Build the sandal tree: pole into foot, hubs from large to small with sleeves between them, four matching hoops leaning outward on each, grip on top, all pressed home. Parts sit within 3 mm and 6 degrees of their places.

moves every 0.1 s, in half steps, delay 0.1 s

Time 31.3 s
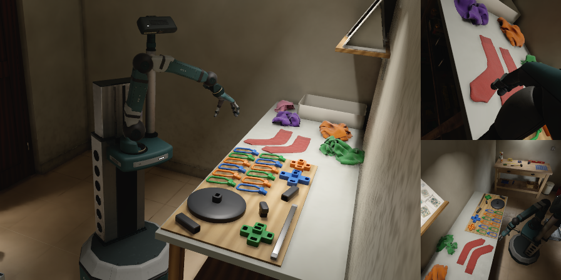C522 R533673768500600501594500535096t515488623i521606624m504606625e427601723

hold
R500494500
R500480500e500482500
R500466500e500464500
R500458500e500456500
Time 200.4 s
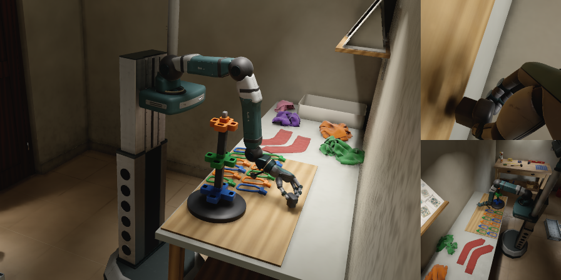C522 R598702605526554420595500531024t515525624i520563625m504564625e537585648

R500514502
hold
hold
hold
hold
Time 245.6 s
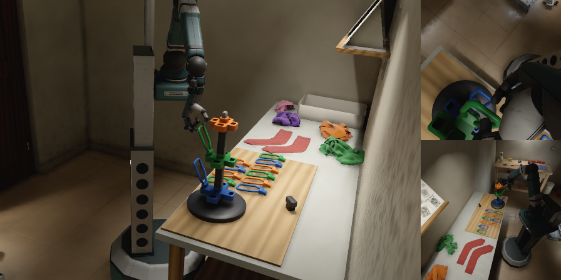C522 R502634607558572462430568522015t517526607i517568608m506543574e475526693

R487484509500502500500
R478474520502498502500
R488478538505474506500
R503492550509450509500
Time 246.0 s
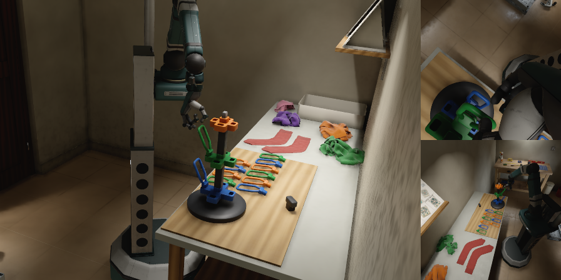C522 R499631610558573465429567521015t517526607i517568608m506543574e474523698

R519506548513436511500
R531514543513432511500
R535518541513432509500
R535520541515430506500
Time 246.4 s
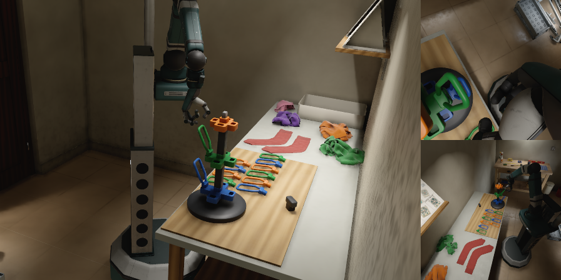C522 R504633622561579501421561490015t517526607i517568608m506543574e475523698

R536522538515430504500
R538524534514430502500
R538526534514430502500
R538528534514430500500
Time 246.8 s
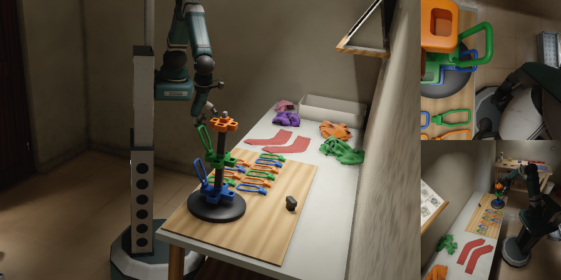C522 R512638632547579539434561457015t517526607i517568608m506543574e480527694

R538530534514432498500
R538530534514432498500
R538530532514432497500
R536530532516430496500
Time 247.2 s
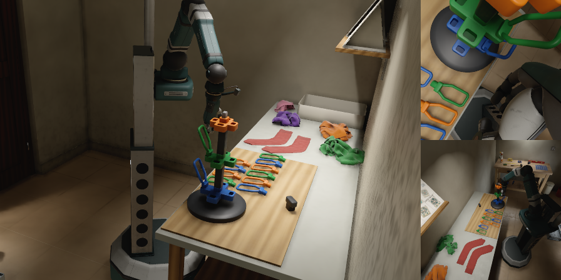C522 R519644641520573566463568436015t517526607i517568608m506543574e488532689

R536532532516432496500
R536532534515432494500
R536532534515432494500
R536534534517432494500
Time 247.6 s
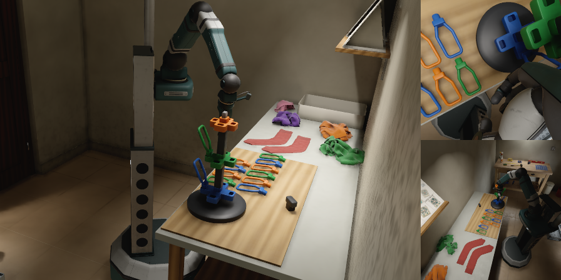C522 R526651649484564575501576435015t517526607i517568608m506543574e497539686

R534534533517432494500
R534534535517434492500
R532534535519434492500
R532534537519434492500
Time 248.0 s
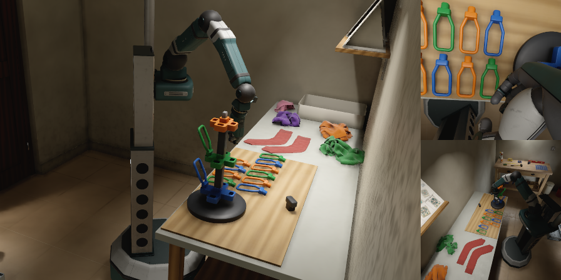C522 R533658656450556566534583455015t517526607i517568608m506543574e507547685

R532534537519434492500
R530534537521434492500
R530534537521432492500
R530534537523434489500
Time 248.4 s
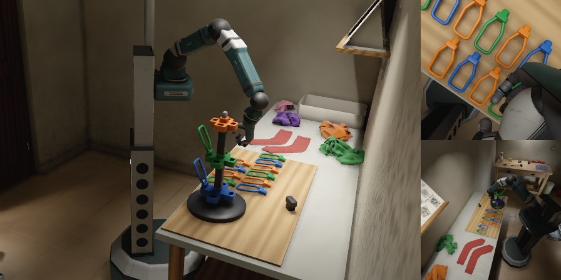C522 R540665664425551542553584492015t517526607i517568608m506543574e517555688

R528532537523434491500
R528532537523434491500
R528532537523436491500
R526534539525436491500
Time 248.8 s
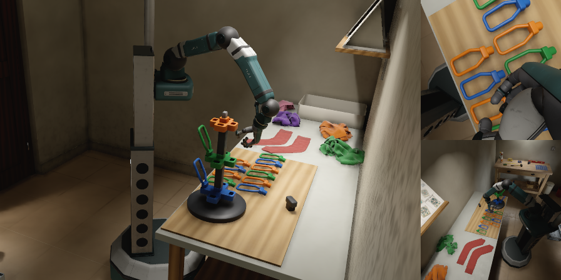C522 R546672671415552510552578534015t517526607i517568608m506543574e526563693

R526534539527436491500
R526532539527436491500
R524532538527436491500
R522532538529436491500
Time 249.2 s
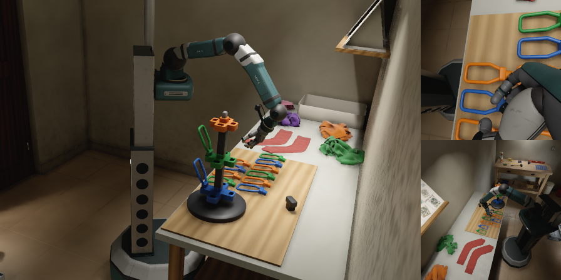C522 R553680679422559480531565570015t517526607i517568608m506543574e534570699

R524530538531436491500
R524532540531436491500
R524532540531438493500
R524530538533438492500
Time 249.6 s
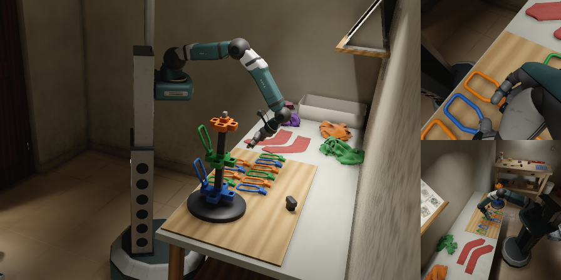C522 R559688687441570461495545589015t517526607i517568608m506543574e539575707

R522532538533438492500
R522532538533438490500
R522532538535438492500
R524530538535440492500
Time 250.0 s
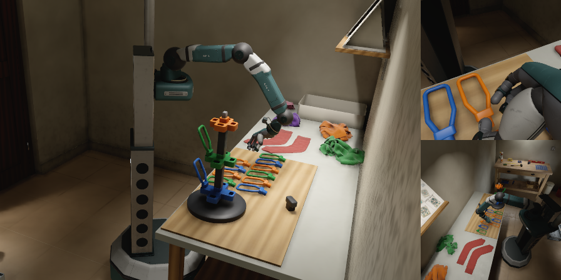C522 R565695696465584459454523586015t517526607i517568608m506543574e543581714

R524532538535440492500
R524532538537440492500
R522534538538442494500
R522534534536446494500
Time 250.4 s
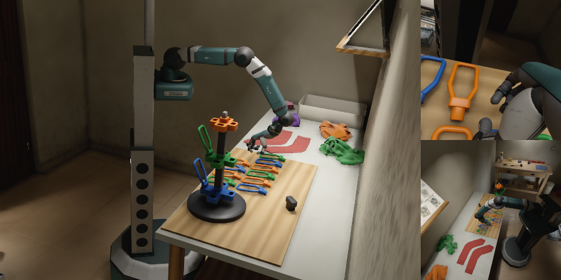C522 R571702705486595473421506561015t517526607i517568608m506543574e546587720

R517532526527460493500
R510526517517474494500
R505514508508488497500
hold
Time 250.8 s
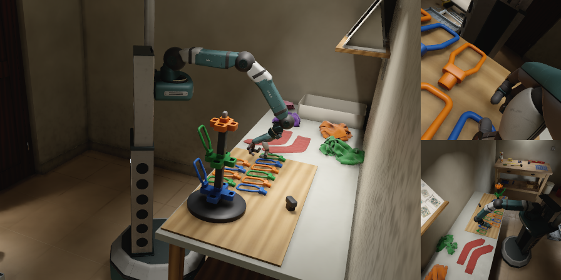C522 R575709711495599487407500538015t517526607i517568608m506543574e547592722

R500500498500500500500
hold
R500502500t500505500i501495500
R500514498
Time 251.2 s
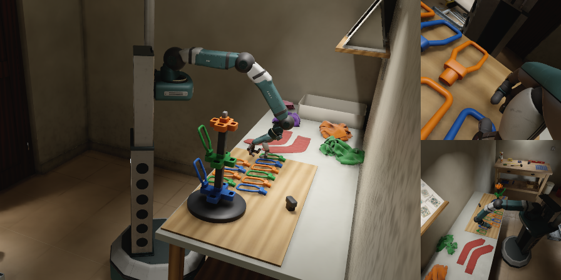C522 R575709711495599487407500538015t517526607i517568608m506543574e547592722

R500526498i501494500
R500526498i500494500
R500518500t500501500i500494500
R498512500t500502500i500494500
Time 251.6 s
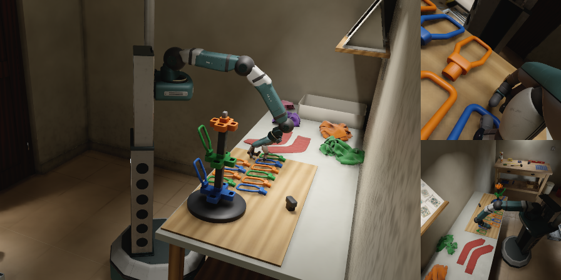C522 R575714710495599488407500538006t517531607i518560608m506543574e547597722

R500508500t500503500i501494500
Rt500504499i501494499
Rt500504499i500499499
Rt500501499i500498499
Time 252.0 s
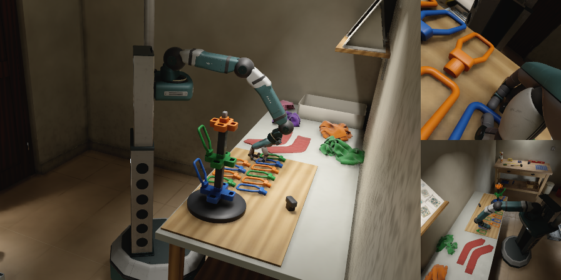C522 R575715710495599487407500538000t517534607i519555609m506543574e547598722

Rt501502498i501497498m500500497
Ri501496498
Rt501503499i501495498m500500497
Rt500503499m500500497
Rm500500497
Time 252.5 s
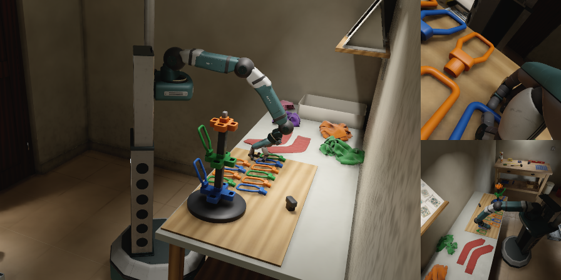C522 R575715710495599487407500538000t518534606i519554608m506544571e547598722

Rm500500497
R500498500502498498500
R500484500499498488500m500500497
R500468498495498474500
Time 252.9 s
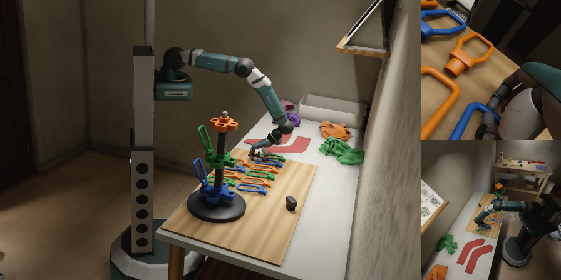C522 R575715710497599488407502537000t518534607i519554608m506544568e547594722

R502450498491498459500
R506438495488502445500m500501498
R513434493485506439500
R521436490485510437500
